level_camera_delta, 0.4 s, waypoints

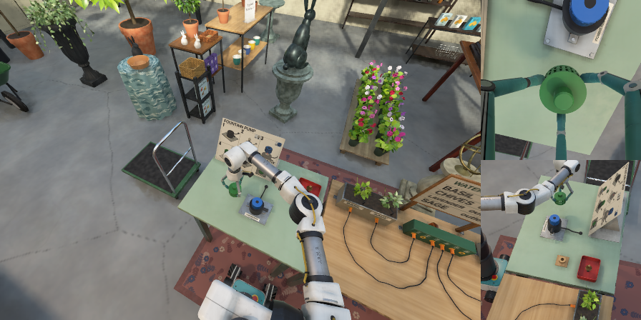R -25 971 516, 0 100 1, -64 1 -77, 64, tips 0 -35 198, 34 22 199, -34 20 199. Base. Camera 1106, 0 81 59, 100 0 0

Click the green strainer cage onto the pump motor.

R580482460499500500485t500541486i444465474m557468474 B500500500
